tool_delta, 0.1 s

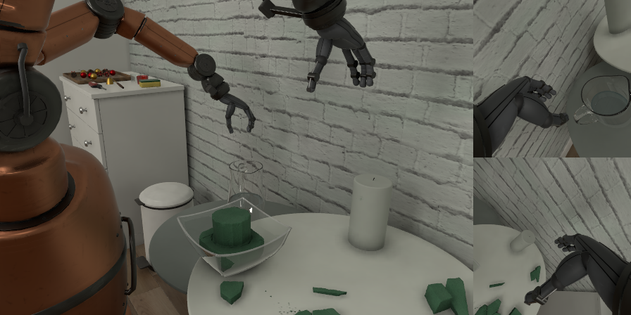R 167 93 627, 0 100 0, 83 0 56, 81, tips 12 -18 99, 17 97 100, 3 98 101, -11 98 98. L 6 295 1100, 3 99 -14, -97 -1 -24, 43, tips 13 -14 105, 18 -69 105, 3 -72 105, -10 -74 102. Camera 1089, 0 33 94, 100 1 0

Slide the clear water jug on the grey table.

R500500500t500500500i500499500m500500500r500500500 L490493536500503506512t500509500i500496500m500498500r500500500
